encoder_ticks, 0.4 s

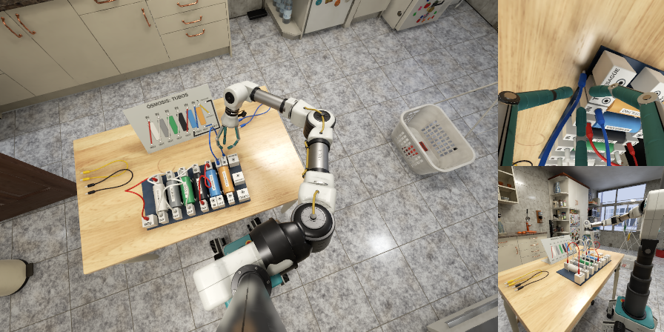R joints 72 43 -83 73 -78 81 43, 550 -142 102, -21 35 -91, -92 24 30, 27, tips 0 -20 199, 17 10 200, -17 10 199. Torso joints 382. Base. Camera 47 -33 1121, 32 -15 -93, -44 -90 0
2868,2536,1101,2874,1165,2968,2534,27,0,-20,199,17,10,200,-17,10,199,382,0,0,2048

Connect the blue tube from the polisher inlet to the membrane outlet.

2866,2535,1101,2873,1165,2966,2534,27,0,-20,199,18,10,200,-17,10,200,382,0,0,2048
